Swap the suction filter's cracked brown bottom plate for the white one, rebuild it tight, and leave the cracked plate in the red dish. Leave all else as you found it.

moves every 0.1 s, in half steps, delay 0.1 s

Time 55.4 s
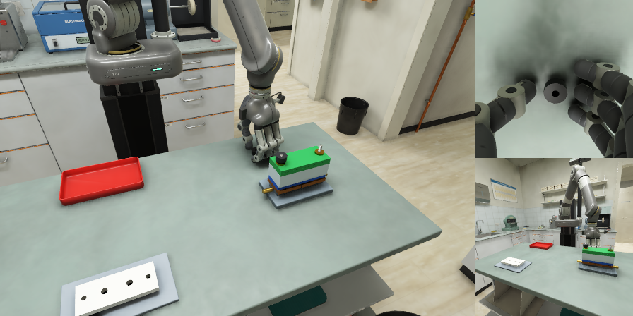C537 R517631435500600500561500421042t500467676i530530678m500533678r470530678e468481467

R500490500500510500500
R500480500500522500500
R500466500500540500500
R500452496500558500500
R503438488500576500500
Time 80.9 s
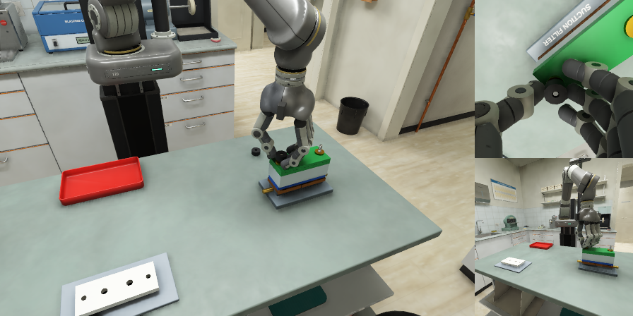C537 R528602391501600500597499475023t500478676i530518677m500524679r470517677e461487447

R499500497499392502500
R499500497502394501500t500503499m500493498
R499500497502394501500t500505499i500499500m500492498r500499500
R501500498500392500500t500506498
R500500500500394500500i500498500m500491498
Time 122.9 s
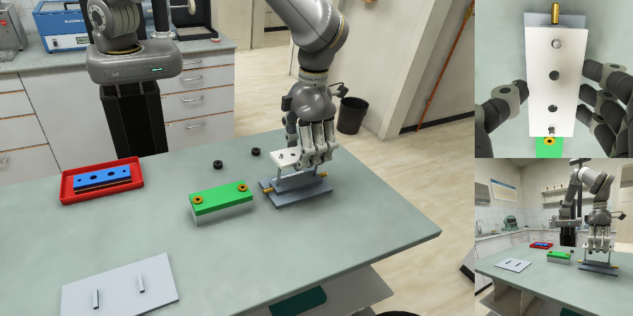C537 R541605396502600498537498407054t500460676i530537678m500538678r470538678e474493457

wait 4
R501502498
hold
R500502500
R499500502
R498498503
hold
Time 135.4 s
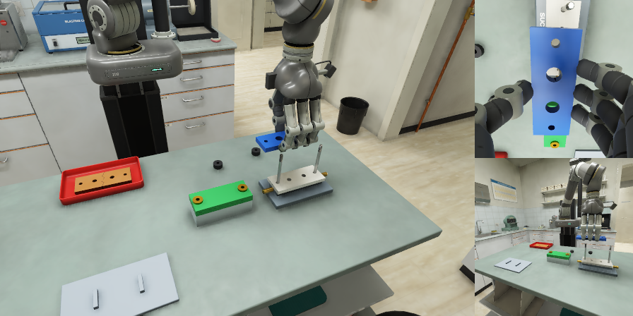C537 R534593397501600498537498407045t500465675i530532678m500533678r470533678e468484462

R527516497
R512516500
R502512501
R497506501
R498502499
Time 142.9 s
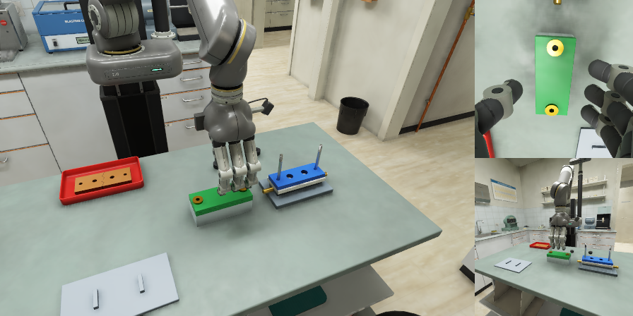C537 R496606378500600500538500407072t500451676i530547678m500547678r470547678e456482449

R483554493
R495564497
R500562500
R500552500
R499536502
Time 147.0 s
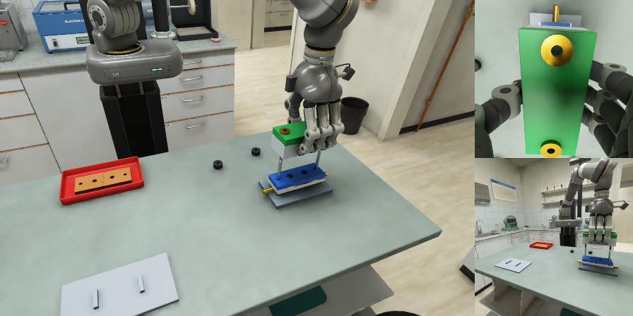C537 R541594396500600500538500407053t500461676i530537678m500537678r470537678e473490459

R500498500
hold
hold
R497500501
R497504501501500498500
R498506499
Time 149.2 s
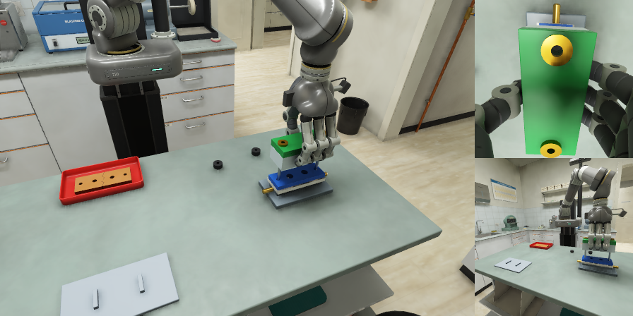C537 R541602396501600500538500407053t500461676i530537678m500537678r470537678e474492457

R500518500
R500518500
R497516501
R497516501
R500516500
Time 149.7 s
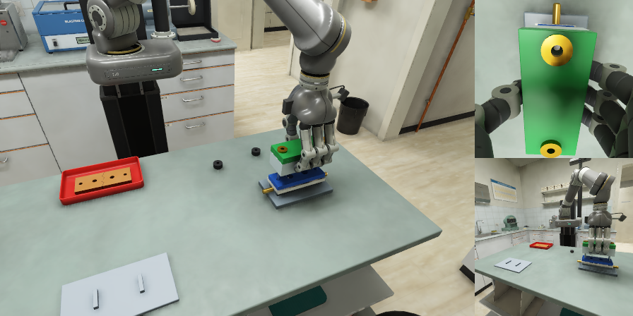C537 R541607396501600500538500407053t500461676i530537678m500537678r470537678e476495457

R500518500
R498518499
R498516499
R499514502
R499514502
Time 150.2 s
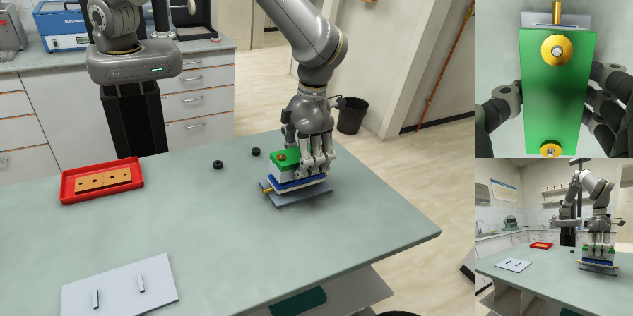C537 R541612396501600500538500407053t500461676i530537678m500537678r470537678e477497455

R500512500
R500510500t500508498i500496499m500496499r500496499
Rt500503500i500498500m500499500r500499500
Rt500499500i500501500m500501500r500501500
Rt500498500i500502500m500502500r500502500
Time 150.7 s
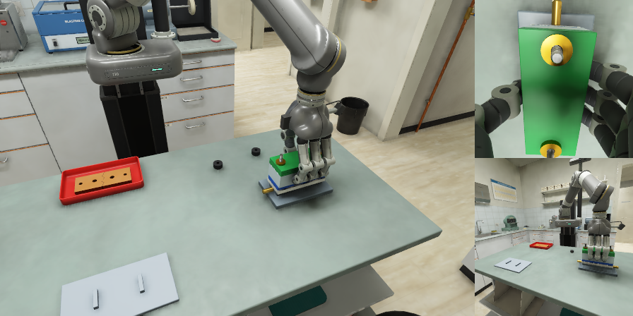C537 R541615396501600500538500407054t500460676i530538678m500538678r470538678e478498455

Rt500497500i500503500m500503500r500503500
Rt500496500i500504500m500504500r500504500
Rt500492500i500508500m500507500r500507500
Rt500493500i500506500
Rt500495500
hold
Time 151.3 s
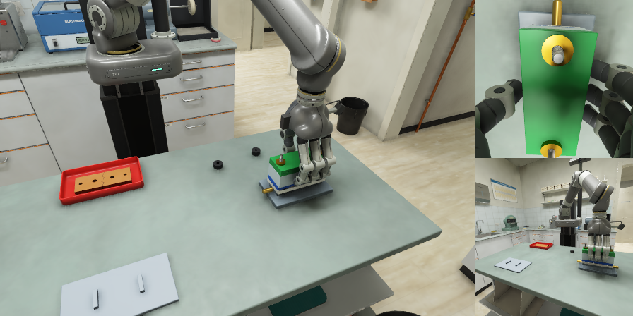C537 R541615396501600500538500407069t500453676i530546679m500545678r470545678e478498455

hold
hold
R498498499
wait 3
R500488500
R500472500
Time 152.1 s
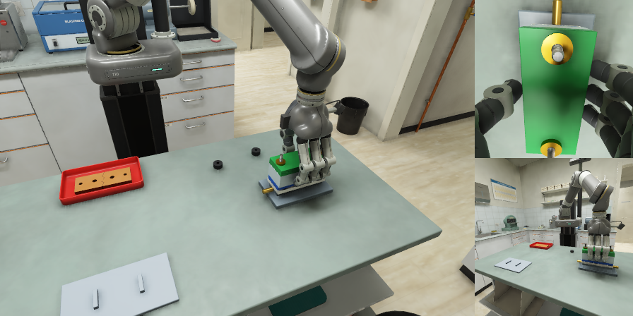C537 R541615396501600500538500407071t500451676i530546679m500546678r470546678e477498455

R500448500
R499432502
R498424503500498500500
R495430509500496500500t500504500i500495500m500496500r500496500
R485450521499490502500t500512500i500488500m500488500r500488500
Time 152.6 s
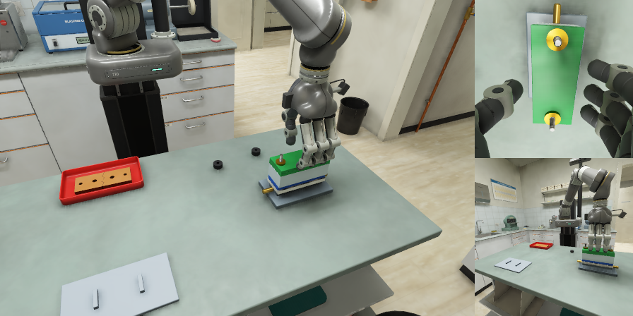C537 R541601397501600500538500408071t500451676i530546679m500546678r470546678e474492458

R476470537499484502500t500512500i500488500m500488500r500488500
R467486557502474501500t500512500i500488500m500488500r500488500
R456496572502468501500t500505500i500494500m500494500r500494500
R450500578499464502500t500505500i500496500m500496500r500496500
R453504577499464502500t500506499i500496499m500497499r500497499
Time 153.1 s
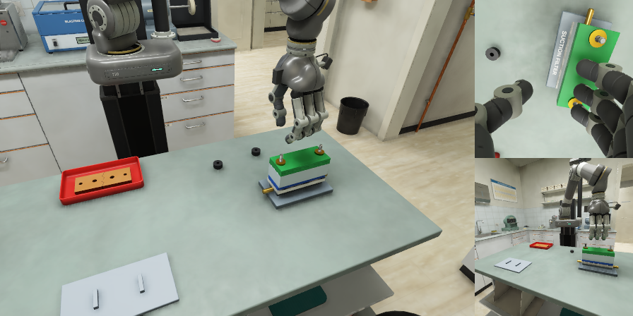C537 R533593409501600500556500417045t500464676i530532679m500533678r470533678e465479465

R461520567502464501500t500503500i500499500m500499500r500499500
R465540556502466501500m500499500r500499500
R469560549502466501500i500501500
R470572547501464503500
R475568539499468502500
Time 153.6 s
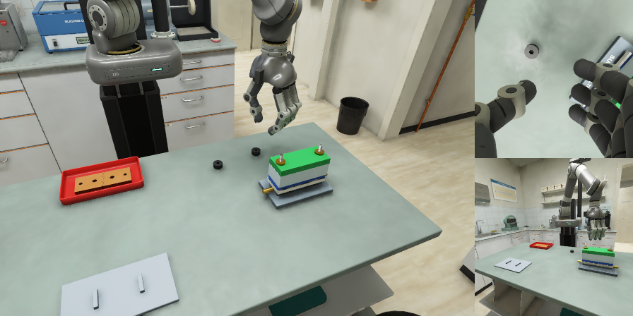C537 R523601427501600500580499441040t500467676i530530678m500531678r470531678e457472471

R483554529500474500500e513508498
R486538520501482498500e510508499
R489526515500488500500
R492516509500492500500
R497510505500494500500
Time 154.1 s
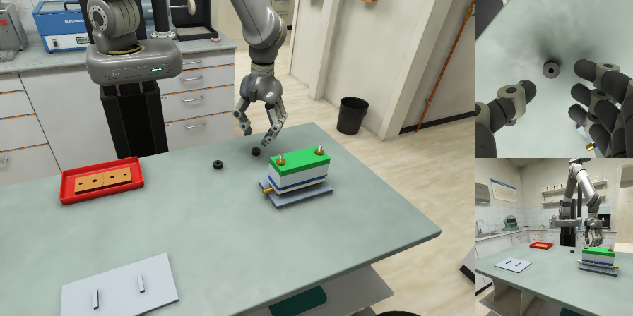C537 R518615434500600500592500460040t500467676i530531678m500530678r470531678e460474470

R498506503
hold
hold
hold
R501512498t500503500i500499500m500499500r500499500
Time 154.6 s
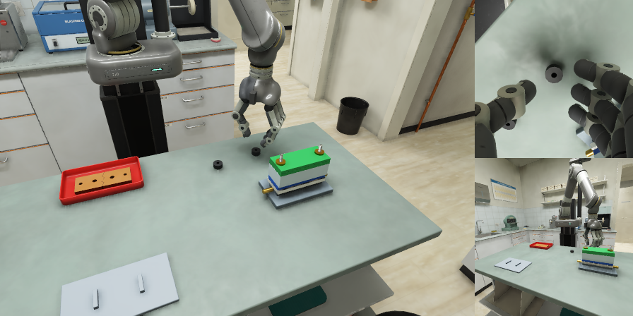C537 R517617435500600500593500463040t500467676i530531678m500530678r470531678e461474470

R499524497t500506498i500497499m500497499r500497499
R498540499t500502500i500499500m500499500r500499500
R497548501i500499500r500499500
R498542499
R498532499t500503500i500496500m500496500r500496500
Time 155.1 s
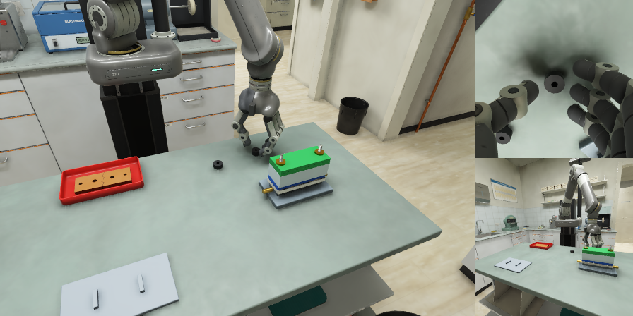C537 R517626435500600500593500463036t500470676i530529678m500529678r470529678e465478467

R498522499t500505500i500495500m500495500r500495500
R500514500t500505500i500495500m500495500r500495500
Rt500505500i500495500m500495500r500495500
Rt500505500i500495500m500495500r500495500
Rt500503499i500498500m500498500r500499500
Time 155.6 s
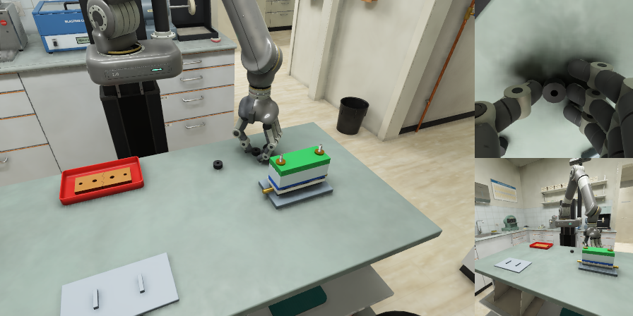C537 R517630435500600500593500463025t500475676i530523678m500524678r470523678e468481466

Rt500510496i500495498m500495498r500495498
Rt500517493i500493497m500491496r500493497
Rt500515494
R498498499t500512496i500495499m500488497r500495499
R498490499500492500500t500509498m500485496
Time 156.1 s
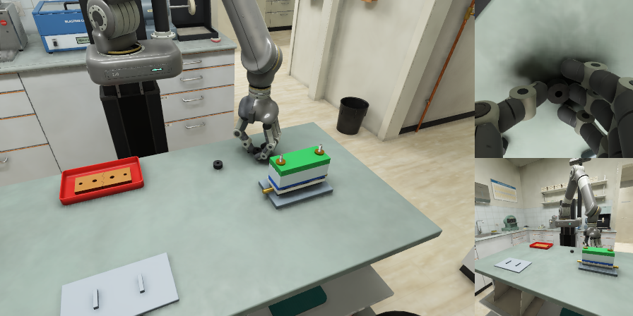C537 R517630435500600500593500463020t500482673i530516675m500526678r470516675e467481466

R500478500500482500500t500507498
R504458498500466500500t500506498m500487496
R507440495500450500500t500504499i500501501m500488497r500501501
R515424486500434500500t500502499i500502501m500490497r500502501
R526412476502420501500t500501500i500503501r500503501
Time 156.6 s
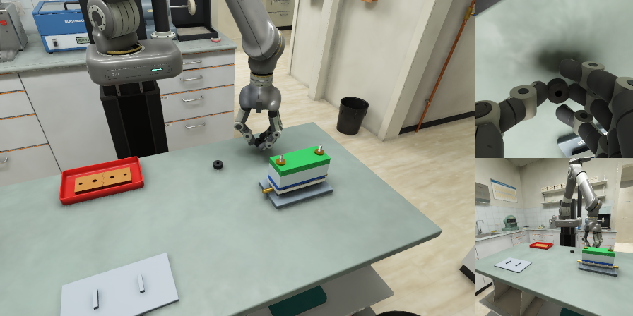C537 R518619434501600500600499494021t500482674i530514676m500526679r470514676e462477465

R534406469501414503500t500500501i500503501m500492498r500503501
R540410463499412502500i500503501r500503501
R547424458500414500500t500501500
R553442452502418501500i500502501m500494499r500502501
R561468443502418501500t500501499m500495499
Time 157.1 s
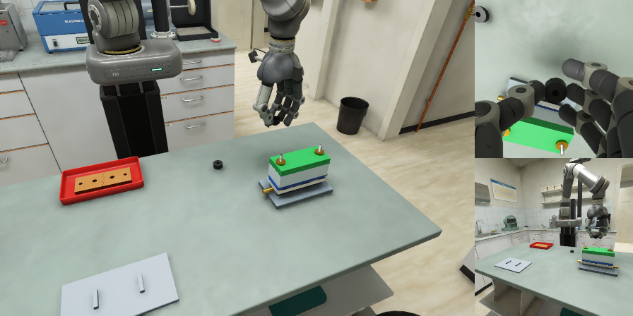C537 R529596424500600500572500569022t500478676i530518677m500523678r470518677e453473461

R569488436500418500500i500502500m500496499
R573498434500420500500r500501500
R572500436500420500500i500501500
R562502446499432497500m500495499
R547502458499448497500t500504499i500499500r500499500
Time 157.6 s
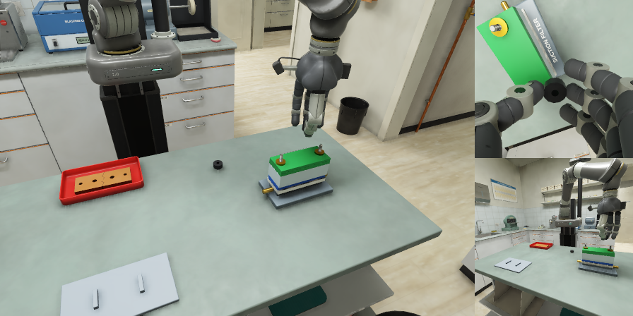C537 R548593407499600501504499600023t500477676i530520677m500523679r470519678e463489447

R530506471498464499500t500505499i500498500m500494499
R519512483498478499500m500494498
R509514492498490499500
R502512497t500503499m500495498
R500506500t500502499i500501500r500501500
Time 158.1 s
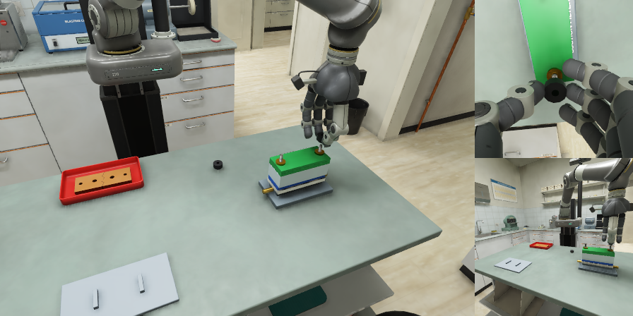C537 R554595401500600500479500598022t500478676i530518678m500523679r470518678e469499442

Rm500496499
Rt500501499
Ri500501500r500501500
hold
R500502500t500504499m500495498r500499500
R500506500t500506498i500499499m500494498
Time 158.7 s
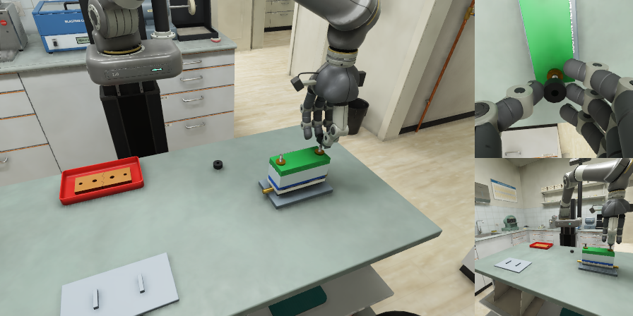C537 R554596401500600500480500598023t500477676i530519678m500523679r470519678e469499442

R500508500t500507498i500498499m500493498r500498499
R500508500
R497508501i500499500
R497508501t500505499
R500504500t500504499m500494498
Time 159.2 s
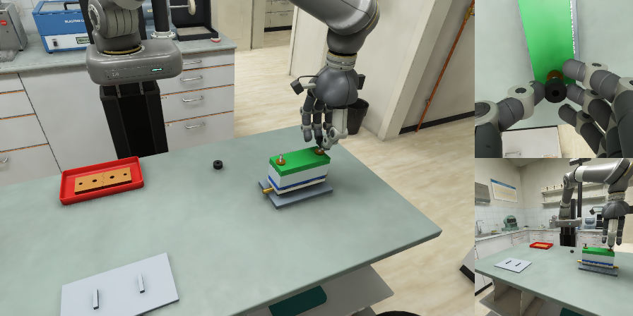C537 R554598401500600500480500598021t500478675i530518677m500523679r470517677e469500442

hold
Rt500503499i500501500
Rr500501500
R500500500t500502500i500501501m500495499r500501501
R500508500
R500514500t500503499m500494498
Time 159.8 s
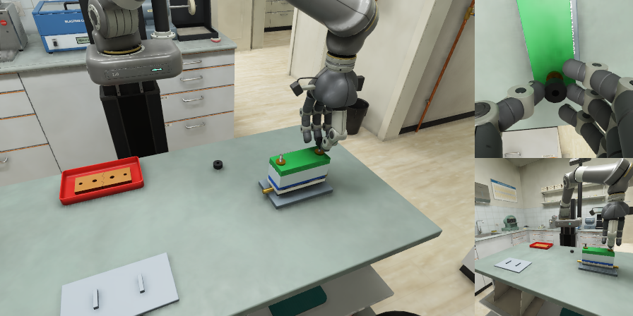C537 R554599401500600500480500598022t500478676i530518677m500523679r470518677e469500441

R498514499t500503499m500495498
R498510499500502500500t500502499r500501500
R500504500500516500500i500501500m500496499
R500500500500536500500
R498500499500558500500
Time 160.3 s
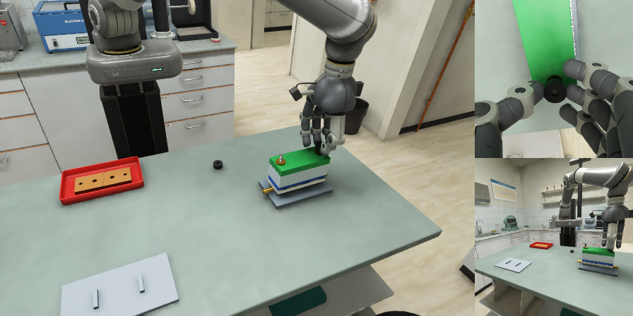C537 R554602401500600500485500599022t500477676i530519678m500523678r470519678e470501441

R497500501500574500500
R497500501500588500500e511490520
R497500501500598500500t500503499i500499500m500495499r500499500
R499502502500602500500
R497502501500602500500
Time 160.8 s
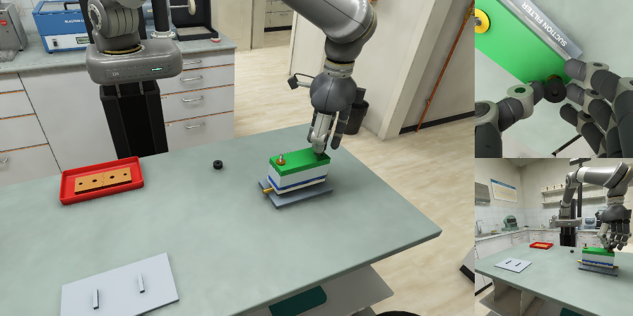C537 R554602401500600500556500583022t500477676i530519678m500523678r470519678e472500445

R497500501500602500500
R499500502500602500500m500496499
R499500502500602500500t500502500i500501500r500501500
R499500502500602500500
R499500502500604500500
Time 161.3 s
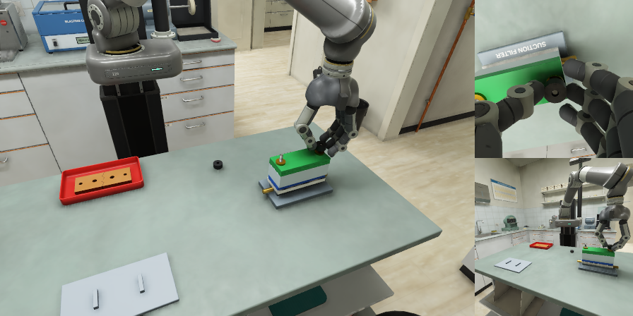C537 R554602402500600500600500499022t500477676i530519678m500523679r470519678e475498451

R500500500500606500500
R500502500500606500500t500501499m500496499
R501502503500608500500
R500500500500608500500
R500500500500608500500
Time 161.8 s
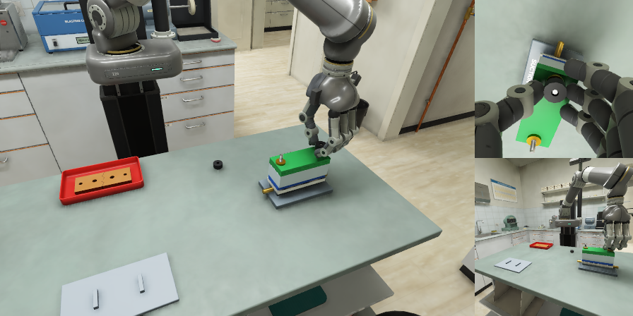C537 R554602402501600500552500415023t500477676i530520678m500523679r470519678e479498457

R500500500500606500500t500504499i500499500m500495499r500499500
R502500501500606500500t500506498i500498499m500494498
R502500501500606500500r500498499
R500500500500608500500e521514528
R500500500500608500500t500505499m500495499r500499500
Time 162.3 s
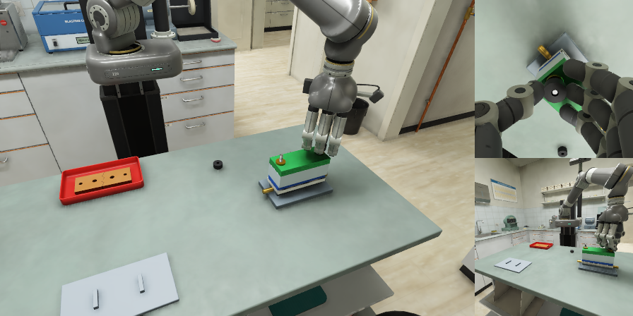C537 R554602402500600500453500412022t500478676i530518677m500523678r470519678e484501463

R501500498500606500500m500494498
R501500498500606500500
R498500499500608500500
R498500499500600500500t500503499i500500501m500495499
R498500499500588500500t500502499i500501500m500496499r500501500
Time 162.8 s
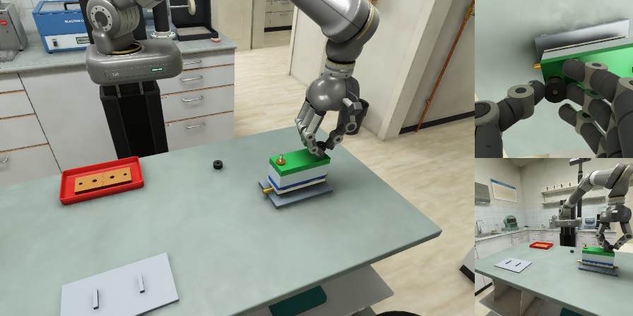C537 R555602402500600500400500496022t500478676i530518677m500523678r470518678e489505470

R498500499500572500500t500501500m500498500
R498502499500554500500t500501500i500500499m500500499r500501500
R500500500500522500500t500499500i500501500m500502500r500501500
R500500500500484500500t500497500i500503500m500503500r500503500
R500500500500454500500t500496500i500505500m500504500r500504500
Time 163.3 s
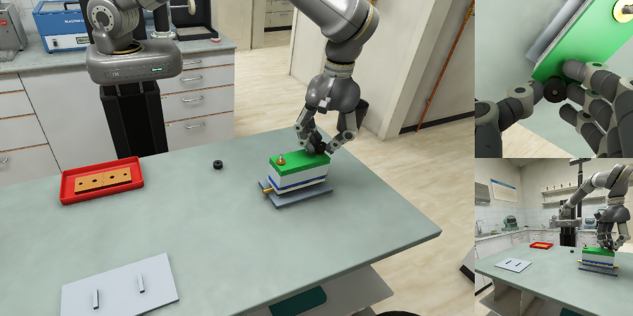C537 R555602402500600500414500551024t500477676i530518677m500524678r470519678e491508473

R499500502500432500500t500493500i500507501m500505500r500508500
R500500500500414500500i500506501m500502500
R499500502500400500500i500505501
R500498500500394500500
R497500501500392500500r500501500
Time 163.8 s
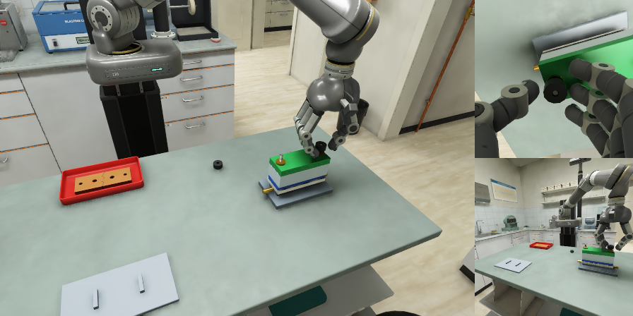C537 R555602402500600500401500484035t500470676i530526678m500528678r470526678e488504469

R497500501500392500500
R499500502500394500500i500501500
R499500502500394500500
R498498499500394500500r500501500
R498498499500394500500
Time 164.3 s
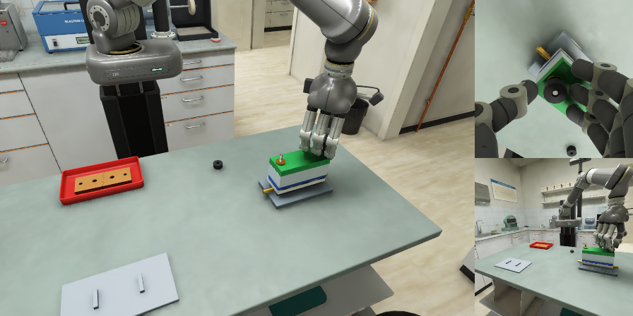C537 R554602402500600500463500407035t500469676i530528678m500528678r470527678e483501463

R497500501500392500500
R497500501502392501500
R498500499502394501500
R499500497500394500500e488498481
R498500499500392500500
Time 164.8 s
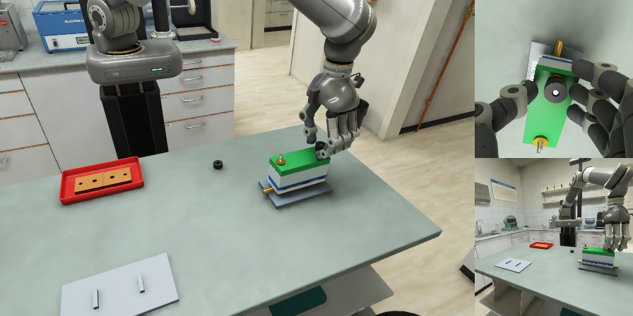C537 R554602402500600500561500421035t500469676i530528678m500528678r470528678e479499456

R499500502500394500500
R499500497500398500500
R499500497500398500500
R498500499502398501500
R500500500502398501500
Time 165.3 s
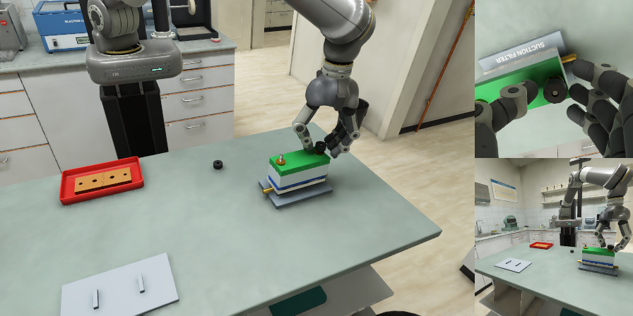C537 R554602402500600500599500510035t500469676i530528678m500528678r470528678e475499450

R501500498500398500500
R501500498500398500500
R501500498500398500500
R501500498500402500500
R500502500500410500500
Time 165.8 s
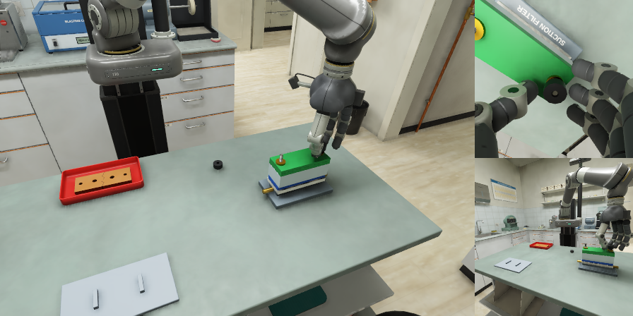C537 R554602401500600500546500589035t500469676i530528678m500528678r470528678e471500444

R500500500500420500500t500506499i500495500m500494499r500496500
R500500500500438500500
R500500500500460500500r500496500
R500500500500482500500t500505500i500495500m500501500r500496500
Rm500501500r500496500
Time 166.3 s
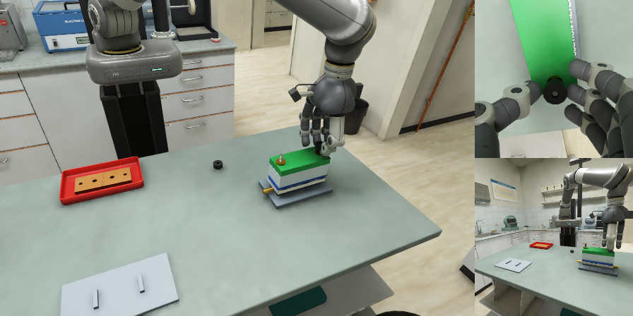C537 R554603401500600500481500598027t500474676i530524678m500524678r470525678e470502441

R500500500500500500500t500500501i500500499m500499500r500501500
Rt500508497i500496499m500494499r500497499
R499500502500506500500t500515494i500493498m500489498r500493498
R498500499500520500500t500519492i500490497m500488497r500490497
R499498502500540500500t500516494i500493498r500493498
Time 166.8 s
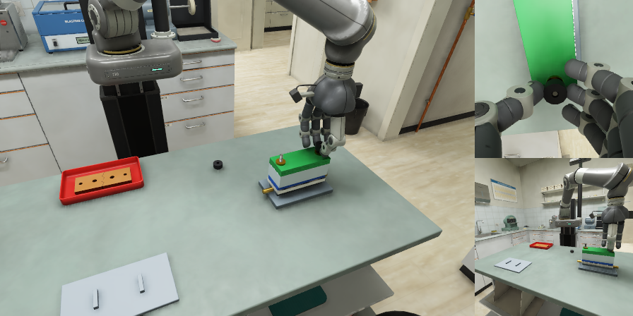C537 R554603401500600500481500598022t500478675i530519677m500524678r470521677e470502441

R498498503500562500500t500513495
R498498503500580500500t500510497i500500501m500490498r500500501
R498498503500592500500t500508497i500502501m500491497r500502501
R498498503500600500500t500506498i500503501m500492498r500503501
R500500504500602500500t500504499i500504501m500493498r500503501
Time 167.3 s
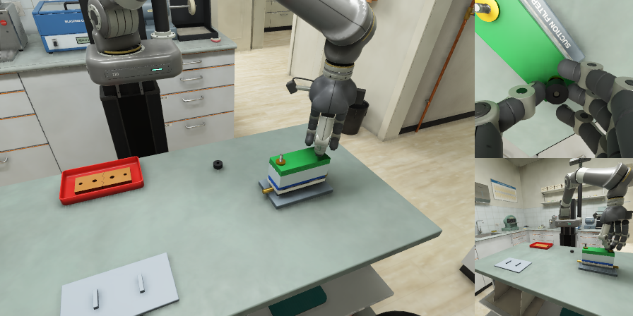C537 R554603401500600500542500591021t500480675i530513676m500524679r470515676e471501444

R501500503500602500500t500502499i500504501m500494498r500504501
R501498503500602500500
R499500502500602500500t500502499i500502501m500494499
R499500502500602500500t500505499e516496528
R499498502500602500500t500507498i500499500m500493498r500499500
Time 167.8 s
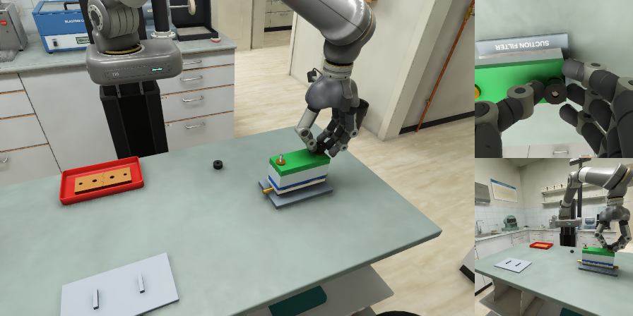C537 R554603402500600500599500515022t500478675i530517677m500524678r470519677e474499449

R501500503499604502500t500508498m500492498r500498500
R502500501500606500500t500507498
R500500500500608500500t500505498m500493498r500499500
R500500500500608500500t500504499m500494498r500501500
R502500501500608500500t500503499i500501500
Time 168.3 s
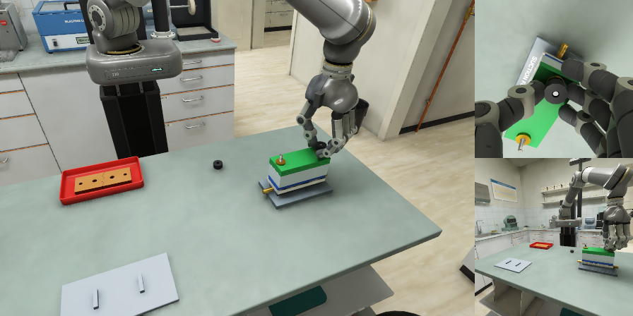C537 R554603402500600500565500424022t500478676i530517677m500524679r470517677e479499456

R500500500500606500500t500502500m500495499r500502501
R500500500500606500500
R501500498500608500500i500501501
R501500498500608500500t500502499r500501500
R500500500500608500500i500501501
